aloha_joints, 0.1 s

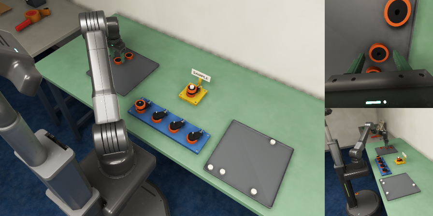R joints -46 64 50 0 66 48, 571 444 35, 0 0 -100, 2 100 0, 69. Torso joints 498. Base. Camera -233 -420 982, 52 35 -78, 57 -82 1
[-0.811, 1.114, 0.880, 0.000, 1.147, 0.829, 0.62, 0.498, 0.000, 0.000, 0.000]

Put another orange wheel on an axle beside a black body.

[-0.812, 1.130, 0.886, 0.000, 1.125, 0.830, 0.62, 0.498, 0.000, 0.000, 0.000]
